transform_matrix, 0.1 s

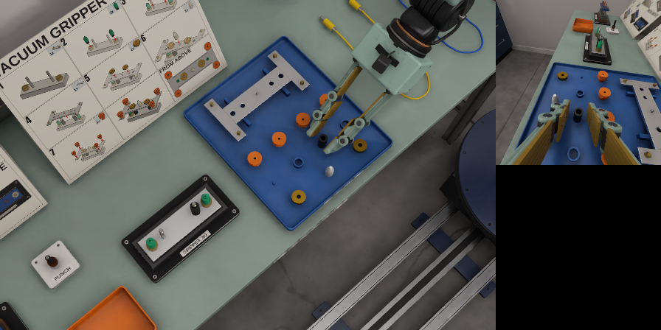R 634 -364 47, 72 -1 -69, -1 -100 0, 38. Base. Camera 1113 -64 1301, -24 -27 -93, -75 66 0
matrix: 0.690 -0.011 0.724 0.634 -0.006 -1.000 -0.009 -0.364 0.724 0.002 -0.690 0.047; gripper: 0.038
base: 0.000 0.000 0.000

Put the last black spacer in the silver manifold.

matrix: 0.690 -0.011 0.723 0.634 -0.006 -1.000 -0.009 -0.364 0.723 0.002 -0.691 0.047; gripper: 0.000
